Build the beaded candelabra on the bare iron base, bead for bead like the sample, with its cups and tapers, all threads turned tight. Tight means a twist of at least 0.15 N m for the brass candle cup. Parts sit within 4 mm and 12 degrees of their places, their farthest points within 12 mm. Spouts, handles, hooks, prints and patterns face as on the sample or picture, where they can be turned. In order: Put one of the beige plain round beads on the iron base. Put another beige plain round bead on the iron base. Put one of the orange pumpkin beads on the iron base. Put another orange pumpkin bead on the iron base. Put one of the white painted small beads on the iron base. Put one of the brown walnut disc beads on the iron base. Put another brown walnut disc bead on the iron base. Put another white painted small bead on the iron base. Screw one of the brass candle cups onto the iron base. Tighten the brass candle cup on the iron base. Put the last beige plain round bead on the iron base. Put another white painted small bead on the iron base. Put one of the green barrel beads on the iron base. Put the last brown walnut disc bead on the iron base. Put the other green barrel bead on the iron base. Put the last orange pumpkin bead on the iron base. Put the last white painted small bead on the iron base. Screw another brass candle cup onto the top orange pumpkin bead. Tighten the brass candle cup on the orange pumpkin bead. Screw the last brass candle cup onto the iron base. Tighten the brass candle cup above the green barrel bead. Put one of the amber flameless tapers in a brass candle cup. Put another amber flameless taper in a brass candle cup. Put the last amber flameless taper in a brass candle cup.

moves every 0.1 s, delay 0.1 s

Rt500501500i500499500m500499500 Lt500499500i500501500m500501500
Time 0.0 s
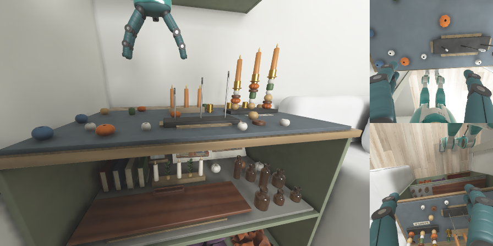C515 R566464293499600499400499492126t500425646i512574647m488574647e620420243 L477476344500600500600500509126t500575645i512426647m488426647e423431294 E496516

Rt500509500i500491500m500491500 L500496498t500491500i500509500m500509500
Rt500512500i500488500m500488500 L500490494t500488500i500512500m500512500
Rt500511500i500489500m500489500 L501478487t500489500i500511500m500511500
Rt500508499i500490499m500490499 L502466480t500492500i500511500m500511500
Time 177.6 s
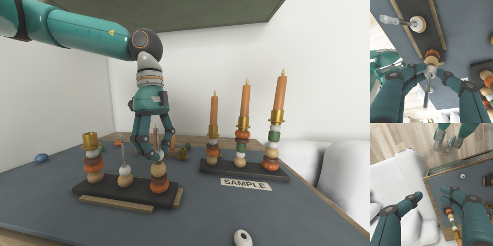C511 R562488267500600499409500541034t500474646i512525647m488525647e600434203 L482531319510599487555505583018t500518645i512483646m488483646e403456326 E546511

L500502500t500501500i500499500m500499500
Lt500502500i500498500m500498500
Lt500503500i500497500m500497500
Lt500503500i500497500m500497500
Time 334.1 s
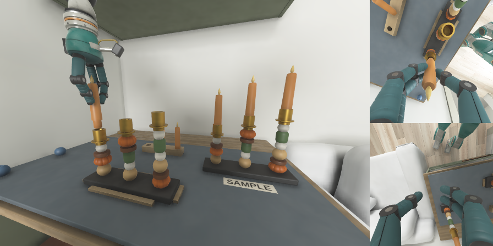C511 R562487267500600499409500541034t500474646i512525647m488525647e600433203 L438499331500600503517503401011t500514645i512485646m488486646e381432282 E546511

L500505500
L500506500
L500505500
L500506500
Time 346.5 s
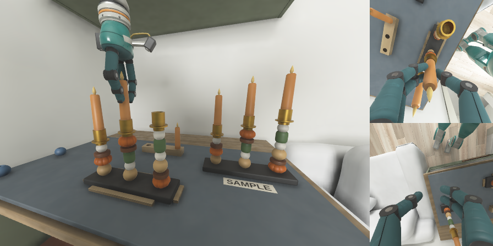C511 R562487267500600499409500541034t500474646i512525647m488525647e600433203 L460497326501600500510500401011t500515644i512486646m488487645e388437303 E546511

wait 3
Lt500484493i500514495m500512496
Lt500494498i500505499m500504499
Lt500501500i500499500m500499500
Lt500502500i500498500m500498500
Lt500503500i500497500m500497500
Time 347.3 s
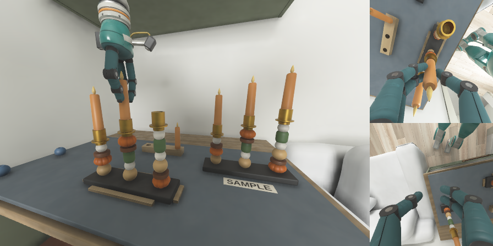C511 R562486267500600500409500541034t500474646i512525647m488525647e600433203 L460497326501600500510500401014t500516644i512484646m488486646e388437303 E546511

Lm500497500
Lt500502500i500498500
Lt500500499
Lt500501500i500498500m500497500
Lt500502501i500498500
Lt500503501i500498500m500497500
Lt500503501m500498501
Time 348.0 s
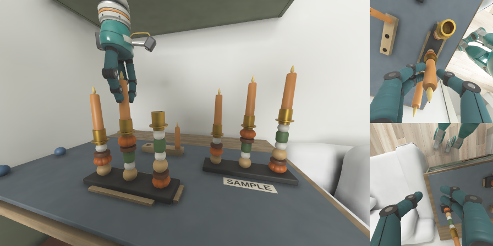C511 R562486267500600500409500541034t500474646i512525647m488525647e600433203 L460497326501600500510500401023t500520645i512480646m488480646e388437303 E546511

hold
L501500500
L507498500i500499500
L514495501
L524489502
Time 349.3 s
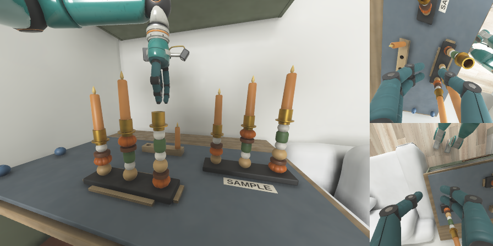C511 R562487267500600500409500541034t500474646i512525647m488525647e600433203 L480501348500600499495499400026t500522645i512479646m488479647e409453330 E546511

L513527547501510500500
L513526545501510500500
L512523541501509500500e522514511
L508517531501507500500e516509507
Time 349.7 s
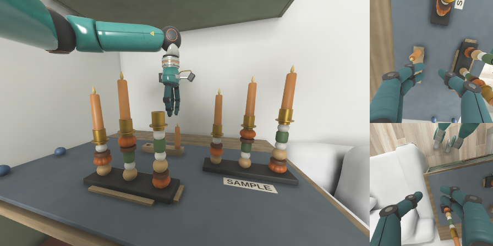C511 R562486267500600500409500541034t500474646i512525647m488525647e600433203 L485513367500600499481499402026t500522645i512478646m488479647e420462336 E546511

L505510519502504500500
L502505509501502500500
hold
hold
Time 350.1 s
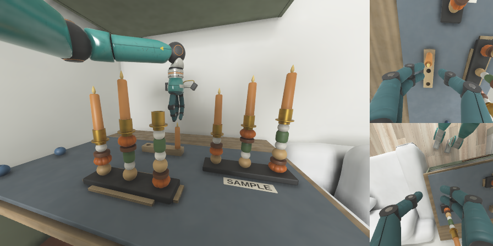C511 R562486267500600500409500541034t500474646i512525647m488525647e600433203 L487517375500600500476500403026t500522645i512478646m488479647e423463338 E546511

hold
L501506500
L502514500501500499500
L502526500
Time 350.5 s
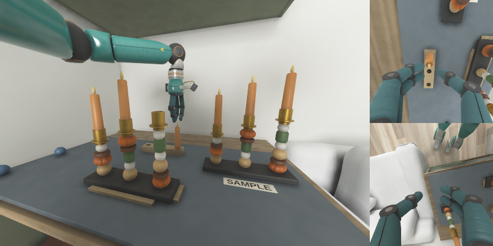C511 R562486267500600500409500541034t500474646i512525647m488525647e600433203 L488519375500600500475500403026t500522645i512478646m488479647e422464338 E546511

L501534500
L501534500
L500528500
L500520500
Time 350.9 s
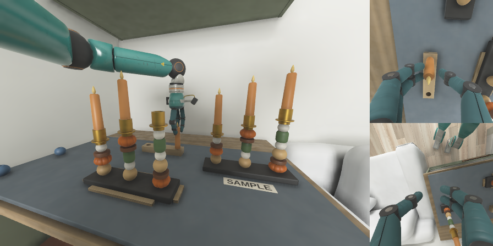C511 R562486267500600499409500541034t500474646i512525647m488525647e600433203 L488533375500600501476501403026t500522645i512479646m488479647e423469338 E546511

L500513500
L500506500
L500502500
hold
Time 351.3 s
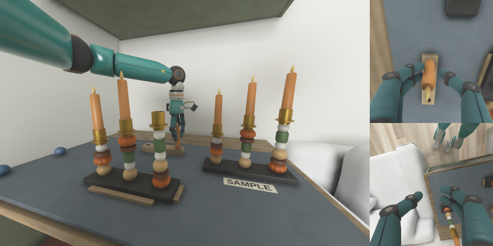C511 R562486267500600500409500541034t500474646i512525647m488525647e600433203 L488537375500600501475501403026t500522645i512479646m488479647e423470338 E546511

Lt500496500i500504500m500505500
hold
Lt500496500i500504500m500505500
Lt500496500i500504500m500505499
Lt500496500i500504500m500504499
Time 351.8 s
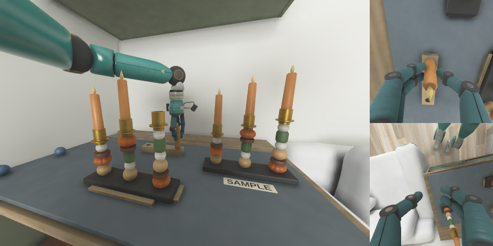C511 R562486267500600500409500541034t500474646i512525647m488525647e600433203 L488536375501600501475501403017t500518645i512483646m488484647e423470338 E546511

Lt500497499i500502499
Lt500488495i500509497m500510497
Lt500480490i500516493m500516493
Lt500477488i500518492m500518492
Lt500477489i500519492m500519492
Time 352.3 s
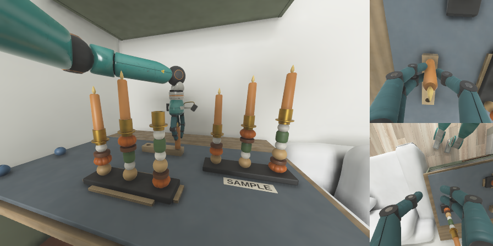C511 R562486267500600499409500541034t500474646i512525647m488525647e600433203 L488536375501600501475501403012t500515644i512485646m488487646e423470338 E546511

Lt500478489m500518492
hold
hold
L500493500
L500484500
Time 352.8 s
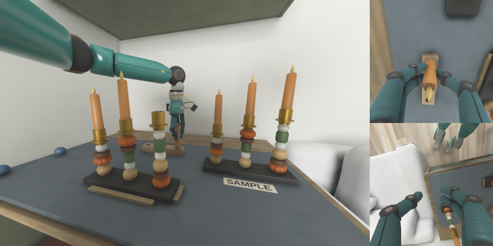C511 R562486267500600499409500541034t500474646i512525647m488525647e600433203 L488536375500600501476501403011t500514644i512485646m488487646e423470338 E546511

L500473500
L500466498
L499464490
L497466480
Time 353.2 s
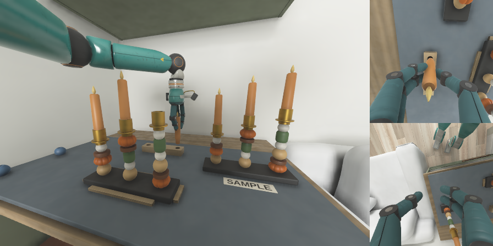C511 R562486267500600499409500541034t500474646i512525647m488525647e600433203 L488522373501600501475501403011t500514644i512485646m488487646e421465337 E546511

L495464471500499501500
L494462465499498501500
L495461461499498500500
L495463459499498500500
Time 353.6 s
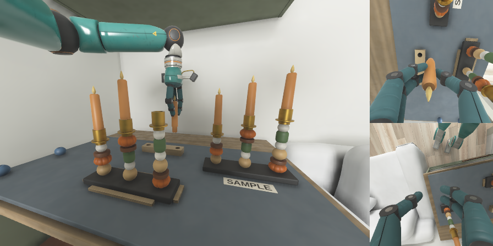C511 R562486267500600499409500541034t500474646i512525647m488525647e600433203 L486506359500600501477501403011t500514644i512485646m488487646e416458334 E546511

L494465458
L494467457500498500500
L493469455
L493471454499498500500
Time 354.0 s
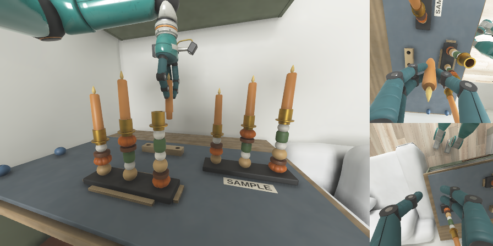C511 R562486267500600499409500541034t500474646i512525647m488525647e600433203 L484492340500600502480502402011t500514644i512485646m488487646e411451330 E546511

L494476455
L495481458499499501500
L496487468
L498492480499499500500
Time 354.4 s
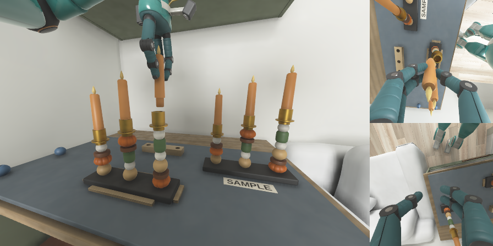C511 R562486267500600499409500541034t500474646i512525647m488525647e600433203 L481483323500600502481502402011t500514644i512485646m488487646e411448329 E546511

L499497491e499496498
hold
hold
hold
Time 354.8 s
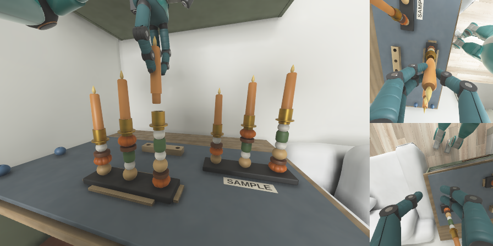C511 R562486267500600499409500541034t500474646i512525647m488525647e600433203 L481482320500600501482501402011t500514644i512485646m488487646e411447329 E546511

hold
L501502500499500500500
L501504501499500499500
L500505501499500499500
L500505501499500499500
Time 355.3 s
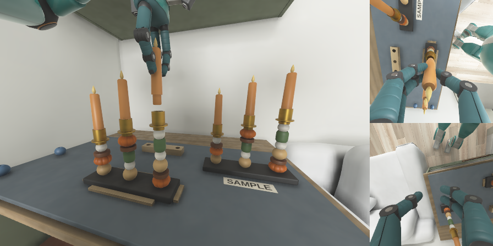C511 R562486267500600500409500541034t500474646i512525647m488525647e600433203 L481483321501600500482500402011t500514644i512485646m488487646e410447328 E546511

L500505501499500499500
L500505500
L500505500
L501505500
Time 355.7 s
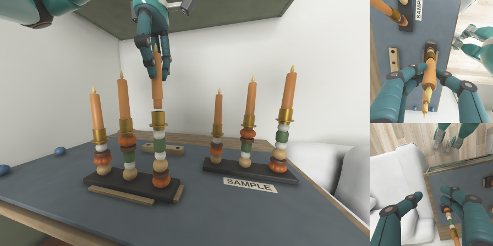C511 R562486267500600500409500541034t500474646i512525647m488525647e600433203 L481486321502600499482499402011t500514644i512485646m488487646e409447328 E546511

L500506500
L500506500
L500505500
L500506500
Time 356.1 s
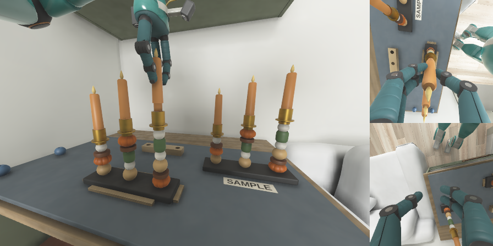C511 R562486267500600500409500541034t500474646i512525647m488525647e600433203 L482488321502600499482499402011t500514644i512485646m488487646e408448328 E546511

L500507500
L500507500
L500508500499500500500
L500508500
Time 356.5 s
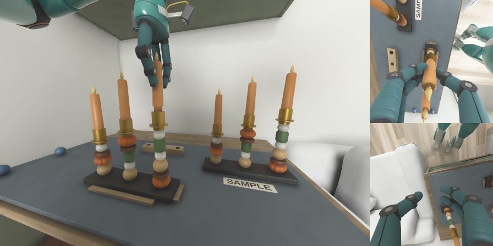C511 R562486267500600500409500541034t500474646i512525647m488525647e600433203 L482490321502600499482499402011t500514644i512485646m488487646e408448327 E546511

L499508500
L500508500
L500508500
L500508500
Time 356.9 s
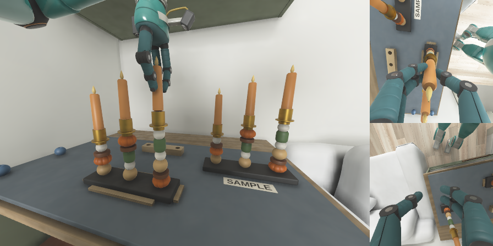C511 R562486267500600500409500541034t500474646i512525647m488525647e600433203 L482492321502600498482499402011t500514644i512485646m488487646e407448327 E546511

L500500500
hold
hold
hold
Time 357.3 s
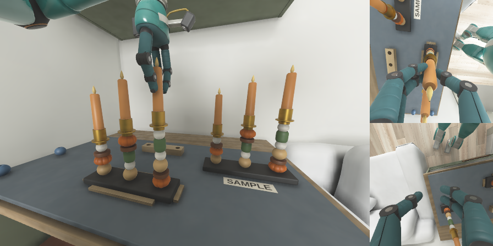C511 R562486267500600499409500541034t500474646i512525647m488525647e600433203 L482492321502600498482498402011t500514644i512485646m488487646e407448327 E546511

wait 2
Lt500482491i500516493m500515494
Lt500492497i500507498m500506498
Lt500501500i500499500m500499500
Lt500502500i500498500m500498500
Lt500503500i500497500m500497500
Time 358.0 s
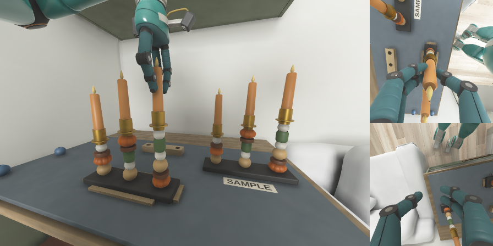C511 R562486267500600500409500541034t500474646i512525647m488525647e600433203 L482492321502600498482498402014t500516644i512484646m488486646e407448327 E546511

Lt500503500i500497500m500497500
Li500497500m500497500
hold
Lt500501500i500499500m500497500
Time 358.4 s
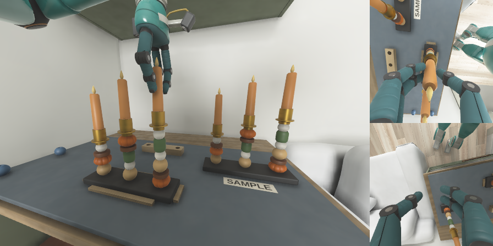C511 R562486267500600500409500541034t500474646i512525647m488525647e600433203 L482492321502600498482498402022t500519644i512480646m488481646e407448327 E546511

Lt500502500
Lt500502501m500497501
Lt500502501i500499501
Lt500502501
Lm500499500
L505498499
L513496498
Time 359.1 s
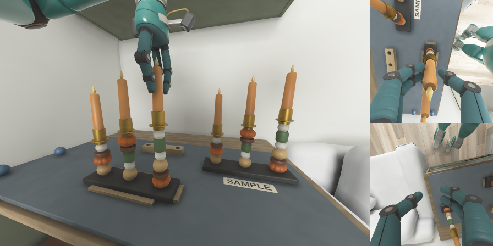C511 R562486267500600500409500541034t500474646i512525647m488525647e600433203 L482492321502600498482498402026t500522646i512479647m488479647e408448328 E546511

L524490496
L533484493t500502500i500498500m500498500
L534488486501500500500t500511500i500489500m500489500
L530497477t500517500i500483500m500484500
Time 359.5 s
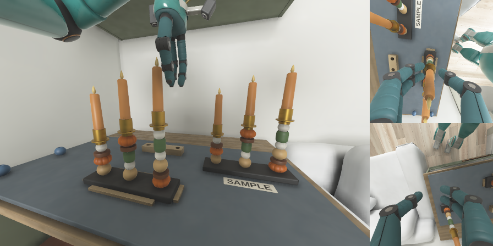C511 R562486267500600499409500541034t500474646i512525647m488525647e600433203 L495487317502600498482499402032t500525646i512476647m488476647e425453337 E546511

L526508467501500501500t500514500m500486500
L525516459e546504508
L524519456e548503504
L522518458501500501500e550503501
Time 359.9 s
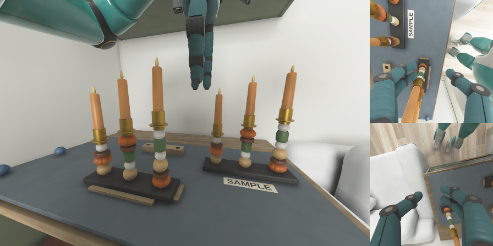C511 R562486267500600499409500541034t500474646i512525647m488525647e600433203 L506492301501600500482500402059t500539646i512462647m488463647e446454341 E546511

L517514467
L511510479
L505505490
L502501497
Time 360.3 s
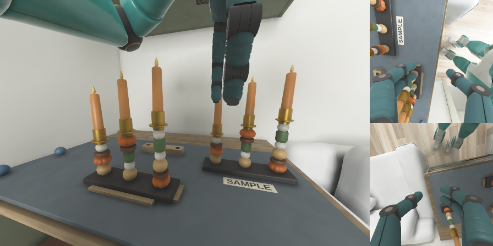C511 R562486267500600499409500541034t500474646i512525647m488525647e600433203 L512497291500600500482500402060t500539646i512462647m488462647e458456340 E546511

hold
L500500500
hold
hold
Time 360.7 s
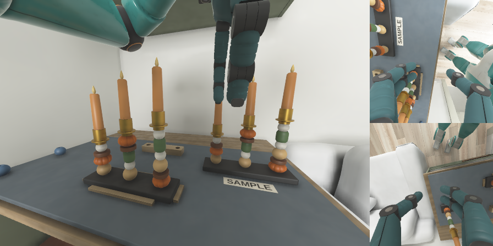C511 R562486267500600500409500541034t500474646i512525647m488525647e600433203 L512497291500600500482500402060t500539646i512462647m488462647e458456340 E546511

hold
hold
hold
hold
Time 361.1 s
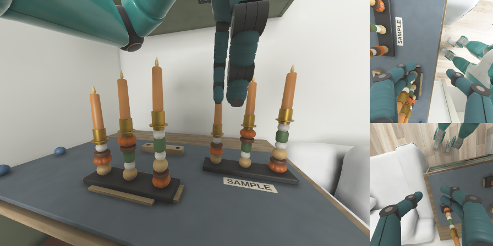C511 R562486267500600500409500541034t500474646i512525647m488525647e600433203 L512497291500600500482500402060t500539646i512462647m488462647e458456340 E546511

done
